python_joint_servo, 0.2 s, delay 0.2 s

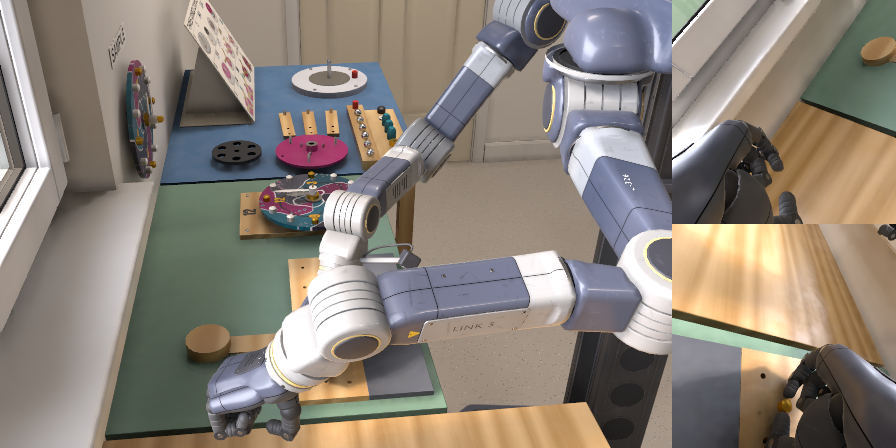R joints -27 43 -45 59 32 -55 -6, 408 256 -4, 1 0 -100, 35 94 0, 7, tips 17 31 106, 18 63 108, 6 43 74, -10 40 66, -21 39 59. L joints 87 78 -85 73 99 -61 -38, 476 514 142, 0 0 -100, -95 30 0, 12, tips 17 -28 106, 17 -66 108, 6 -43 74, -10 -40 66, -21 -39 59. Torso joints 595. Base. Camera 358 1080 760, 4 -85 -52, -100 -5 -1
right.servo_j([-0.480, 0.753, -0.784, 1.021, 0.565, -0.953, -0.112])
right.gripper.move(0.007)
right.move_thumb(0.017, 0.031, 0.106)
right.move_index(0.018, 0.063, 0.108)
right.move_middle(0.006, 0.043, 0.074)
right.move_ring(-0.010, 0.040, 0.066)
right.move_little(-0.021, 0.039, 0.059)
left.servo_j([1.516, 1.358, -1.481, 1.271, 1.721, -1.060, -0.661])
left.gripper.move(0.012)
left.move_thumb(0.017, -0.028, 0.106)
left.move_index(0.017, -0.066, 0.108)
left.move_middle(0.006, -0.043, 0.074)
left.move_ring(-0.010, -0.040, 0.066)
left.move_little(-0.021, -0.039, 0.059)
torso.move(0.595)
base.move(0.000, 0.000, 0.000)

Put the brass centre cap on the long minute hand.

right.servo_j([-0.482, 0.752, -0.784, 1.011, 0.567, -0.943, -0.115])
right.gripper.move(0.001)
right.move_thumb(0.018, 0.035, 0.106)
right.move_index(0.018, 0.059, 0.108)
right.move_little(-0.021, 0.039, 0.060)
left.servo_j([1.514, 1.357, -1.481, 1.269, 1.721, -1.060, -0.661])
left.move_index(0.017, -0.066, 0.107)
